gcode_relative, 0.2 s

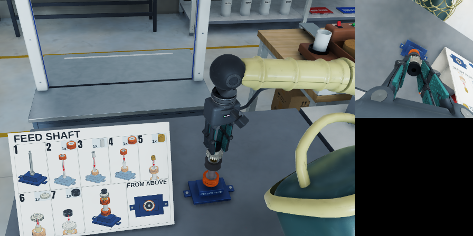R 520 -248 211, 1 0 -100, 28 96 0, 29. Base. Camera 42 306 850, 60 -51 -61, -62 -78 4

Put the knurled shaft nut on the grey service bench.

G91 G1 X0.9 Y-0.2 Z6.4 A0.0 B0.0 C0.0 S20.0
